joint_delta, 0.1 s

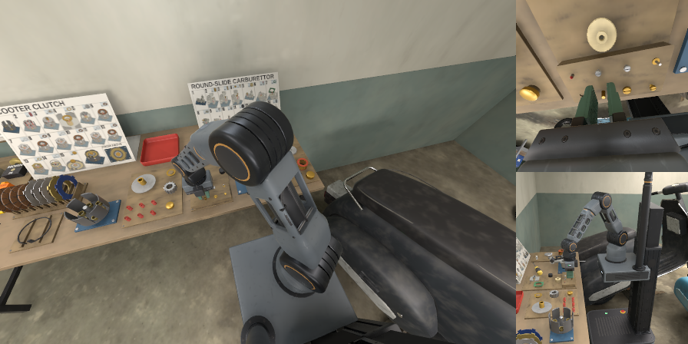R joints -36 25 112 0 42 38, 398 248 50, 0 0 -100, -3 -100 0, 19. Torso joints 459. Base. Head -17 54. Camera 10 145 650, 57 -17 -80, -29 -96 0

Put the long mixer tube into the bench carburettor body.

R499509504496486500500 B500500500
